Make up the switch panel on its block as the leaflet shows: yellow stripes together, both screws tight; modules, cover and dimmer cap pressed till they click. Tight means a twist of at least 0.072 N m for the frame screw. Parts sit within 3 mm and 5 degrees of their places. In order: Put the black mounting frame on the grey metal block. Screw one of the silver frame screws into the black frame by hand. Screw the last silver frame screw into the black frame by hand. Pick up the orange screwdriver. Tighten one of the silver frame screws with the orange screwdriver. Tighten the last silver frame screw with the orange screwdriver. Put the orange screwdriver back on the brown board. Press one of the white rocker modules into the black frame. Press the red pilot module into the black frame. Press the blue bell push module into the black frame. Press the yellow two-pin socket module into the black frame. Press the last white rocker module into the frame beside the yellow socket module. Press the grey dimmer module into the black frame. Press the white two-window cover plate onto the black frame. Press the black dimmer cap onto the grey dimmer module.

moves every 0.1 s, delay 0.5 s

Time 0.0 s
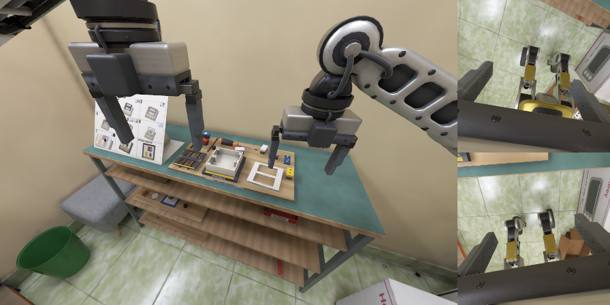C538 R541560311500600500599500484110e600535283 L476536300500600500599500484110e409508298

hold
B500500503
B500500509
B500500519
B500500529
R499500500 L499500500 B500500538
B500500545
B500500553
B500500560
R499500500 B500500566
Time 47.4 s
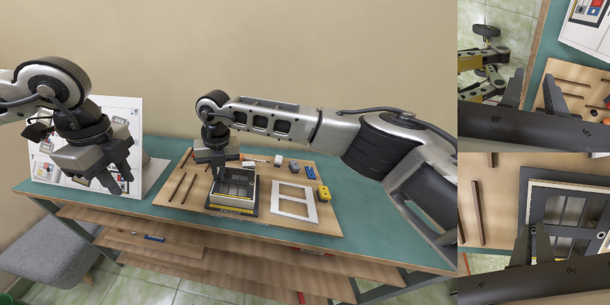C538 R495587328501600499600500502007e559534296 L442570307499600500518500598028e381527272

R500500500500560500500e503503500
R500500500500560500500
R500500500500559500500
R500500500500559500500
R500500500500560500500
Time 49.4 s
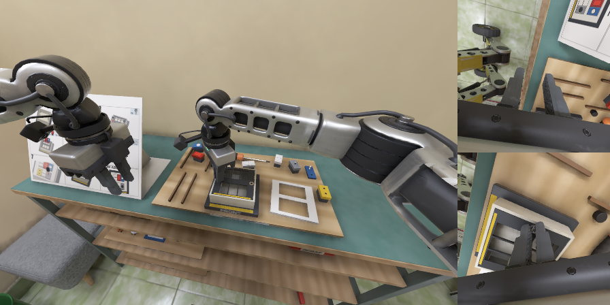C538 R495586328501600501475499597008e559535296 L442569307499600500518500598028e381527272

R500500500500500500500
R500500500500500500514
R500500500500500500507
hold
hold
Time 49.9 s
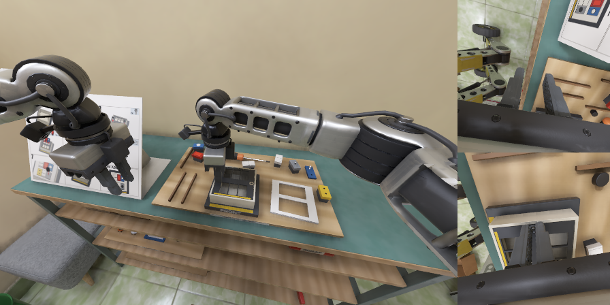C538 R495586328500600501506499600008e559535296 L442569307499600500518500598028e381527272

R500500500500496500500
R500500500500475500500
R500500500500453500500
R500500500500442500500
R500500500500440500500
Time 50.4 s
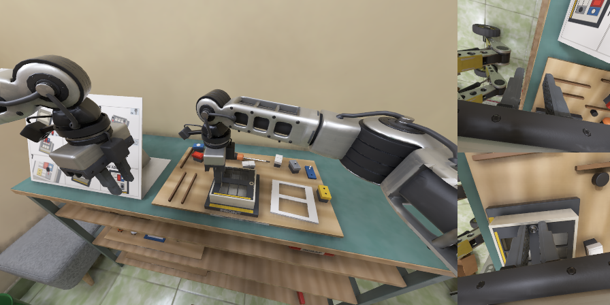C538 R495586328500600501506499600015e559535296 L442569307499600500518500598028e381527272

R500500500500440500500
R500500500501440500500
R500500500501440500500
R500500500500441500500
R500500500500441500500
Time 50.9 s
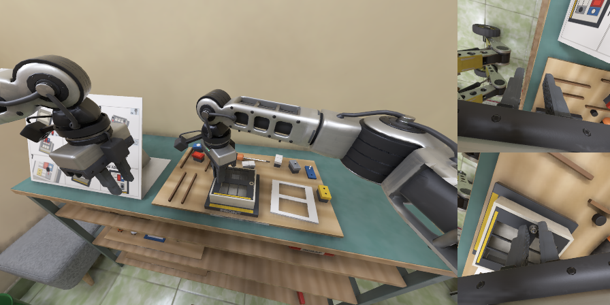C538 R495586328500600500432500573015e560535296 L442569307499600500518500598028e381527272

R500500500500440500500
R500500500500440500500
R499500500500440500500
R500500500500440500500
R500500500500440500500
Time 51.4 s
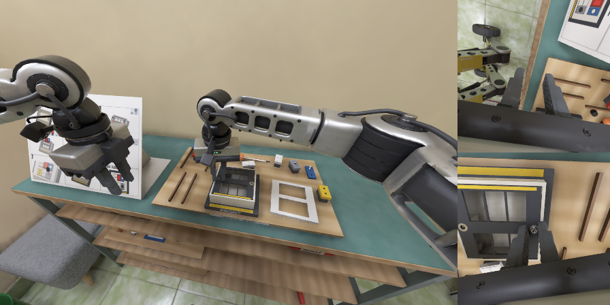C538 R495586328499600500405499470015e560534296 L442569307499600500518500598028e381527272

R500500500500440500500
R500500500500440500500
R500500500500441500500
R500500500500441500500
R500500499500440500500
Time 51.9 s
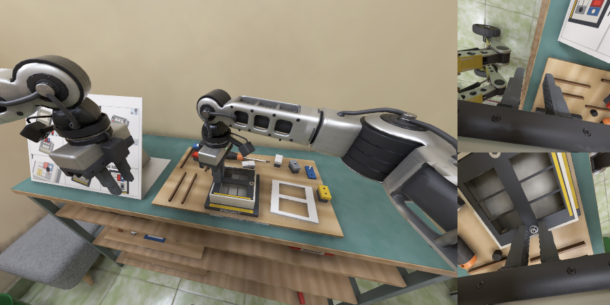C538 R495586328500600499486499401015e559534296 L442569307499600500518500598028e381527272

R500500499500440500500
R500500500500440500500
R500500501500444500485
R500500500500465500500
R500500500
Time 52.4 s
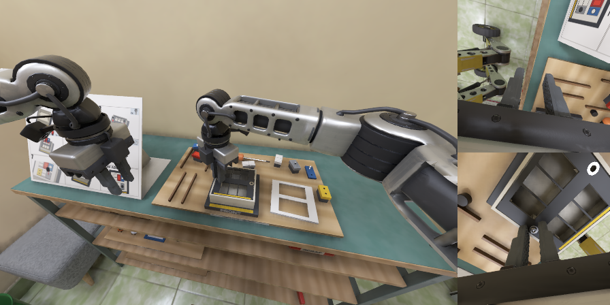C538 R495586328500600500583499444015e559534296 L442569307499600500518500598028e381527272

hold
R500500500500504500500
R500500500500525500500
R500500500500547500500
R500500500500558500500
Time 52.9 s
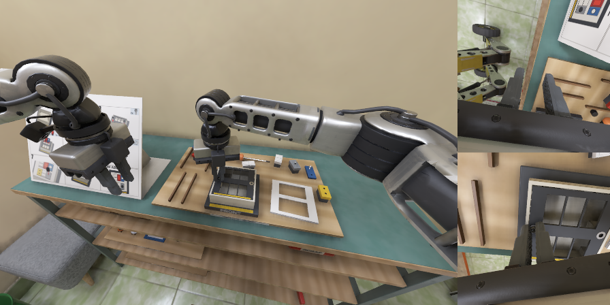C538 R495586328500600500599500517008e559533296 L442569307499600500518500598028e381527272

R500500500500560500500
R500500500500560500500
R500500500500559501500
R501500500500559501500
R501500500500560500500
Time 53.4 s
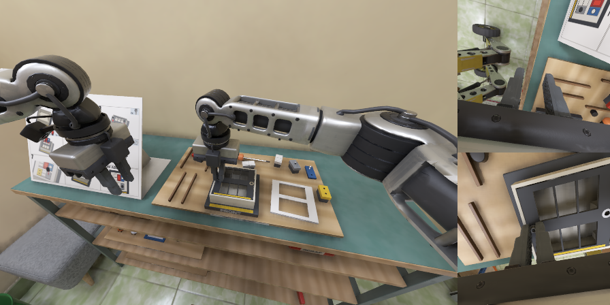C538 R495586328500600500591500459007e559533296 L442569307499600500518500598028e381527272

R501500500499560500500
R501500500499560500500e500503501
R501500500499560500500
R501500499500560499500
R501500499500560499500
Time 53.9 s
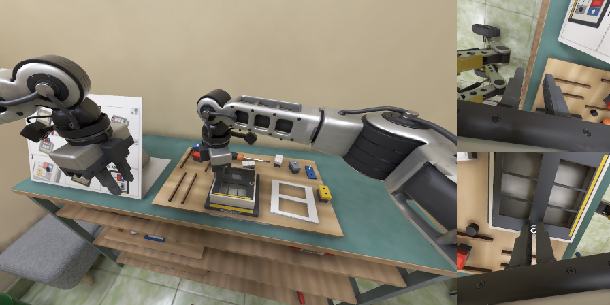C538 R495586328499600500503500400007e560533296 L442569307499600500518500598028e381527272

R500500499499560500500
R500500499499560500500
R500500499499559500500
R500500499500559500500
R500500499500560500500e499504500 Le500499500
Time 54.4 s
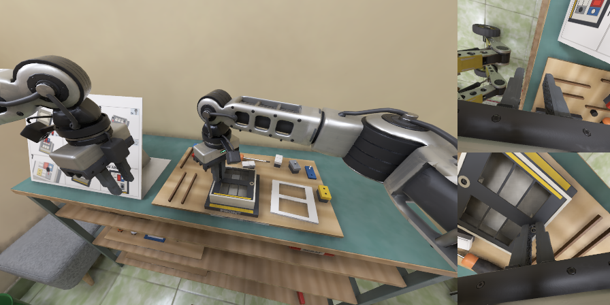C538 R495586328499600501411500454008e560534296 L442569307499600500518500598028e381527272

R500500499499560500500
R500500499499560500500
R500500499500560500500
R500500499500555500500
R499500500500535500500
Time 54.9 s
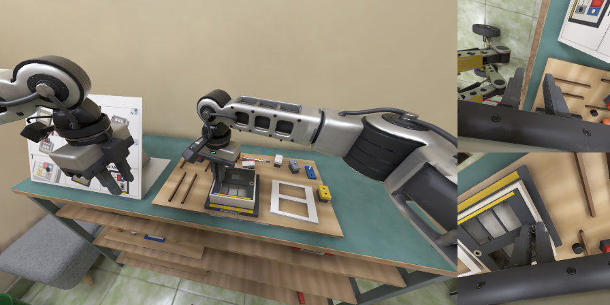C538 R495587328500600501420499560008e560535296 L442570307499600500518500598028e381527272

hold
hold
hold
R500500500500500500515
R500500500500500501507
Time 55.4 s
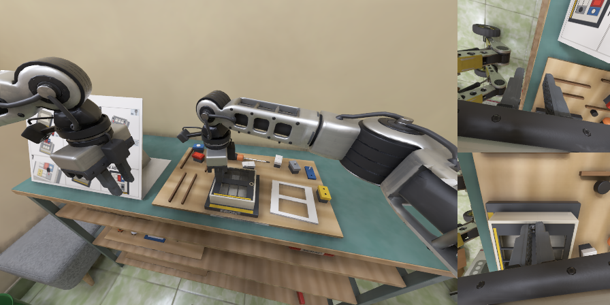C538 R495587328501600501504499600008e559536296 L442570307499600500518500598028e381527272

R500500500
hold
R500500500500486500500
R500500500500462499500
R500500500500446499500
R500500500500441500500
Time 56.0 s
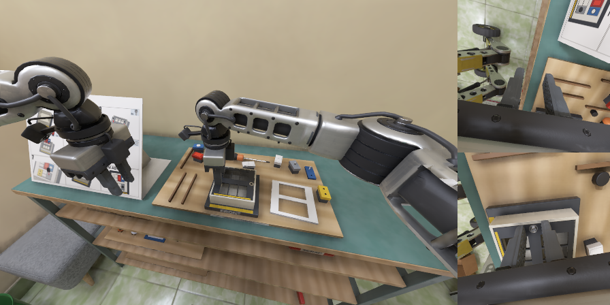C538 R495587328500600501506499600015e560536296 L442570307499600500518500598028e381527272

R500500501500441500500
R500500501500440500500
R499500500500440500500
R500500500500440500500
R500500500500440500500
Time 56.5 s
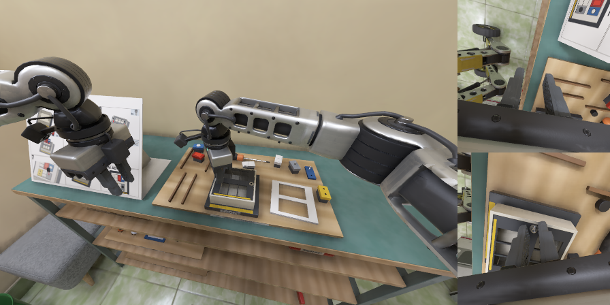C538 R495587328500600501450500586015e560535296 L442570307499600500518500598028e381527272

R500500500500440501500
R500500500500441501500
R500500500500441500500
R500500500501440500500
R500500500500440500500
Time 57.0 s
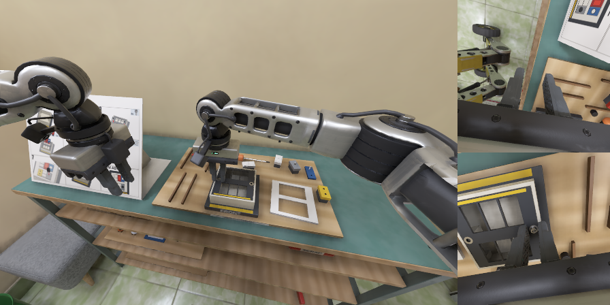C538 R495587328500600500400500492015e559535296 L442570307499600500518500598028e381527272

R500500500500440500500
R500500500500440500500
R500500499500454500485
R500500500500478500500
R500500500500494500500
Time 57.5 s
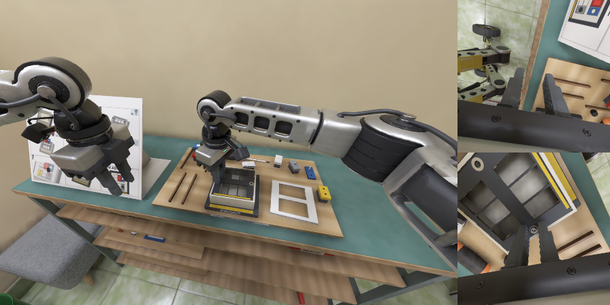C538 R495587328499600500464500407015e560534296 L442570307499600500518500598028e381527272

hold
R500500500500514500500
R500500500500538500500
R500500500500554500500
R500500500500559500500
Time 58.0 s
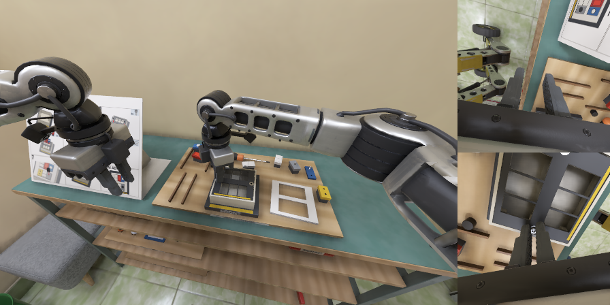C538 R495587328500600499538500408008e559534296 L442570307499600500518500598028e381527272

R500500500500559500500
R500500500500559500500
R500500500500560500500
R500500500500560500500e500503501
R500500500500560500500
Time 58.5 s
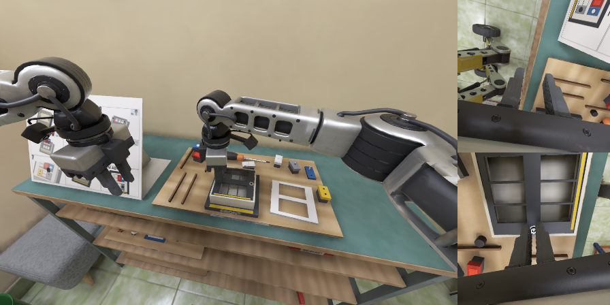C538 R495587328499600500481500402008e560534296 L442570307499600500518500598028e381527272

R500500500500560500500
R500500500500560500500
R500500500500560500500
R500500500500560500500
R500500500500560500500
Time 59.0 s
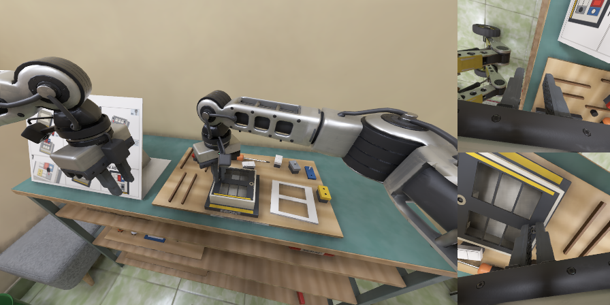C538 R495586328500600500403500475008e560534296 L442569307499600500518500598028e381527272

R500500500500560500500
R500500500500560500500
R500500500500547500500e500505499
R500500500500523500500
hold
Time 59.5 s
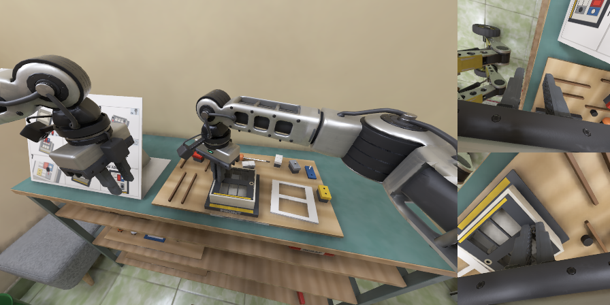C538 R495586328500600501435499576008e559534296 L442569307499600500518500598028e381527272

hold
R501498500500500500515
R501495500500500500510
R501486500500499500500
R505480501500495500500
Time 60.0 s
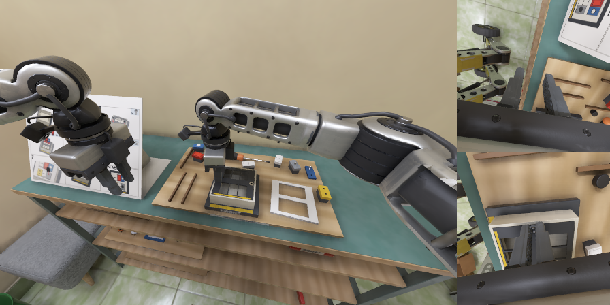C538 R495587328501600501506499600007e559536296 L442569307499600500518500598028e381527272

R520481506500484500500
R535487510499472500500
R542493512499466500500
R541498511500464500500
R539501510500463500500
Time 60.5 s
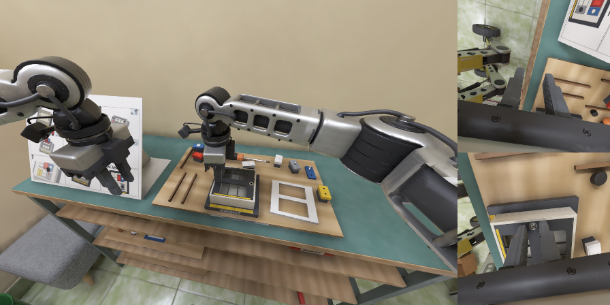C538 R495582328501600501504499600017e560533296 L442569307499600500518500598028e381527272

R537502510500462500500
R535502509500462500500
R534501509500463500500
R534501509500463500500
R533502509500462499500
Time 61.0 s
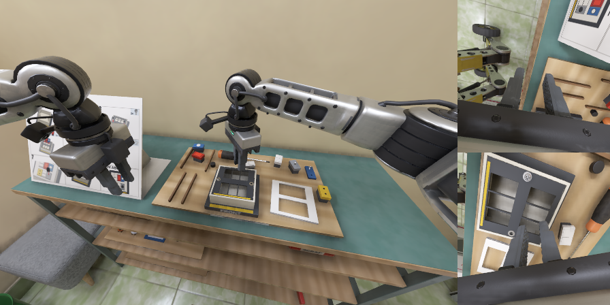C538 R514578334500600501451499587017e576532294 L442569307499600500518500598028e381527272

R533502509500462499500
R533502510500463500500
R534501510500463500500
R534501509500462500500
R535502509500462500500
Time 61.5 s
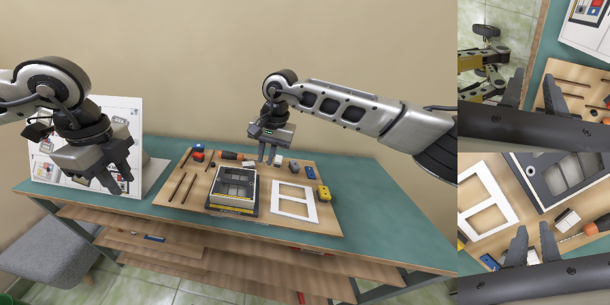C538 R533578339499600500406499534017e587532290 L442569307499600500518500598028e381527272

R537503510501463500500
R539504511501463499500
R539506511500463499500
R536511510500467500500
R531515508500473500500
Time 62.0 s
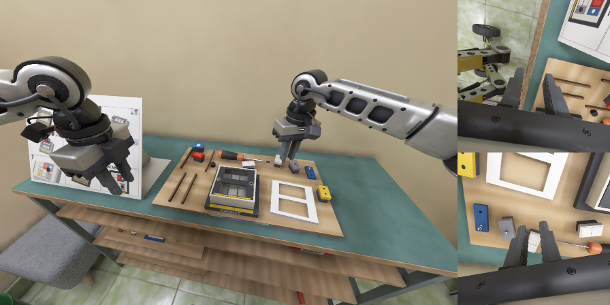C538 R552579344499600500406499465017e595533286 L442569307499600500518500598028e381527272

R520517505500481500500
R508515503501489500500
R502509501
R501503500500499499500
hold
